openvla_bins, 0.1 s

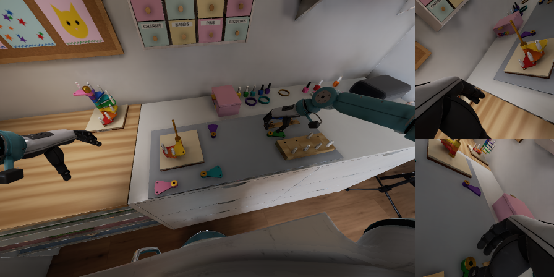R 298 -47 644, 0 62 79, -82 -44 35, 31, tips 15 24 124, 24 70 125, 7 70 126. L -371 59 419, 0 62 79, -22 77 -60, 96, tips 15 12 123, 21 -106 124, 4 -106 125. Base. Head -12 52. Camera 537, 0 -62 -79

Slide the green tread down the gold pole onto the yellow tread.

128 128 128 128 128 128 82 128 128 128 128 128 128 128 128 128 128 128 128 128 128 128 255 128 128 128 128 128 128 128 128 128 128 128 128 128 128
